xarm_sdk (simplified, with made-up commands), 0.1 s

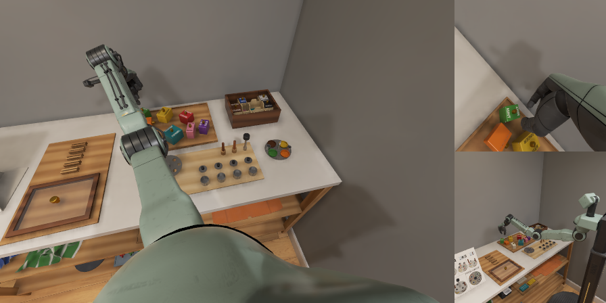R 902 145 139, 1 -17 -99, 100 3 0, 14, tips 19 33 149, 21 80 151, 8 53 90, -13 48 80. Base. Head -19 52. Camera 102 -25 624, 59 -20 -78, -33 -95 0
arm.set_servo_cartesian([902.2, 144.9, 138.8, 179.9, 9.8, 91.7])
arm.set_gripper_position(106)
arm.move_thumb(19.3, 33.0, 148.5)
arm.move_index(20.7, 80.1, 150.5)
arm.move_middle(8.1, 52.6, 89.8)
arm.move_ring(-13.3, 48.3, 79.9)
base.move(0.0, 0.0, 0.0)
head.move(-19.1, 51.5)

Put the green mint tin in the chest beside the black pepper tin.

arm.set_servo_cartesian([900.4, 152.8, 138.5, 180.0, 9.8, 92.1])
arm.move_thumb(19.2, 32.4, 148.8)
arm.move_index(20.6, 79.7, 150.5)
arm.move_middle(8.0, 52.8, 89.8)
arm.move_ring(-13.3, 47.6, 79.6)
base.move(0.1, 0.0, 0.0)
